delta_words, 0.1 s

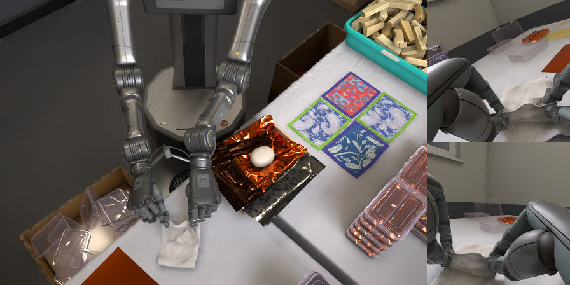R -121 1054 400, 51 62 -60, -24 -56 -79, 0, tips 18 47 149, 21 61 150, 8 54 74, -12 51 67, -26 50 60. L -39 1049 404, -14 90 -42, -25 38 89, 0, tips 19 -48 146, 20 -66 147, 8 -54 74, -12 -51 67, -26 -49 61. Camera 1842, 2 84 55, 100 -2 0

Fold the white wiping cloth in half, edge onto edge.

R away 1 tipnear 1 ccw 1 tipleft 1t501519494i502484494m500499500r499499500l501500500 L right 0t500494498i501505498m500501500r500500500l501500501
